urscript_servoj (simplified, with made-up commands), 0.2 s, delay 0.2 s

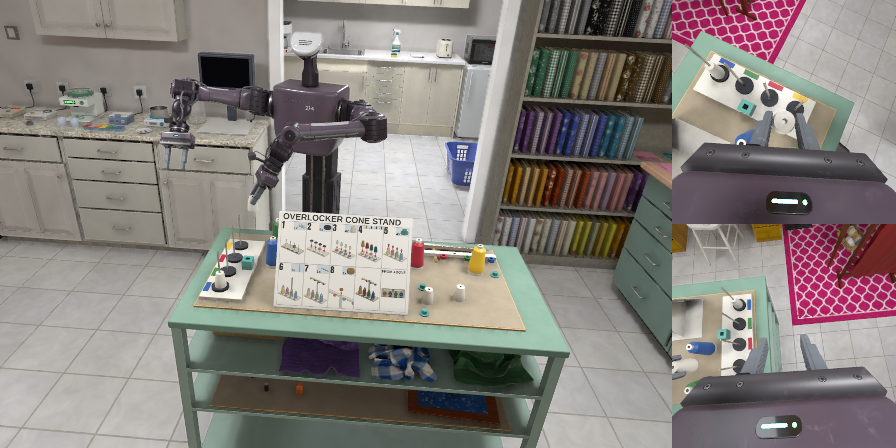R joints 109 64 -92 100 -70 -3 -68, 605 -292 1159, 56 15 -82, 26 -97 0, 46. L joints 99 30 -99 106 -54 -7 -68, 515 -36 1043, 31 -42 -85, -80 -59 0, 32. Torso joints 780. Base. Camera 1969 773 1808, -84 -28 -46, -33 94 4
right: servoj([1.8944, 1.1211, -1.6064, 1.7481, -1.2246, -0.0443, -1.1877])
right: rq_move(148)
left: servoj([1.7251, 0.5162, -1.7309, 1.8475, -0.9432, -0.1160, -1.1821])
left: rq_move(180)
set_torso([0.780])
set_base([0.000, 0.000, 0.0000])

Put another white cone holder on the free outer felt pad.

right: servoj([1.8951, 1.1181, -1.6062, 1.7496, -1.2262, -0.0459, -1.1840])
left: servoj([1.6790, 0.3575, -1.7402, 1.7005, -0.8801, -0.0479, -1.3417])
left: rq_move(194)
set_base([0.000, 0.000, -0.0002])
